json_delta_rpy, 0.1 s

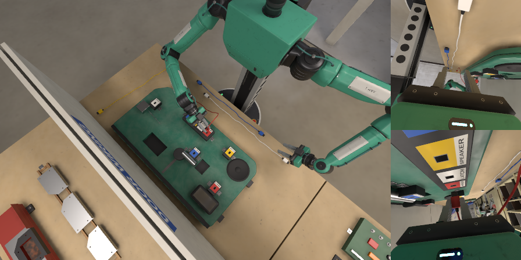R 487 77 130, -1 81 -59, -100 -1 1, 21. L 268 459 124, 2 -81 -59, 100 2 1, 42. Base. Camera 788 293 1145, -23 -24 -94, -71 71 0

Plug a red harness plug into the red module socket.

{"right": {"position": {"x": 0.0, "y": -0.6, "z": -3.4}, "rotation": {"roll": 0.2, "pitch": 0.0, "yaw": 0.2}, "grip": 0.00}}
